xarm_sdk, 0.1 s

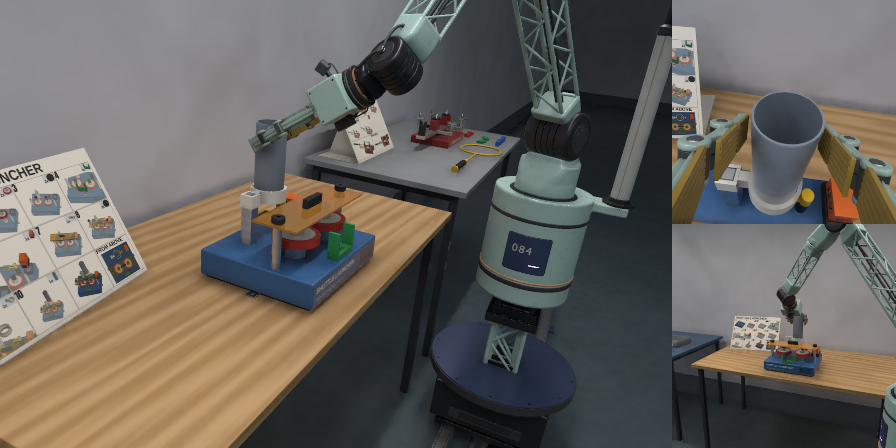R 673 -577 298, -1 -82 -57, -100 1 0, 88. Base. Camera 1718 58 570, -86 -37 -36, -43 90 9
arm.set_servo_cartesian([672.7, -577.3, 298.4, 179.6, -55.0, -90.3])
arm.set_gripper_position(425)
base.move(0.0, 0.0, 0.0)

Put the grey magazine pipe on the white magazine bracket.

arm.set_servo_cartesian([672.4, -574.5, 302.3, 179.6, -54.9, -90.3])
arm.set_gripper_position(618)
base.move(-0.1, 0.0, 0.0)
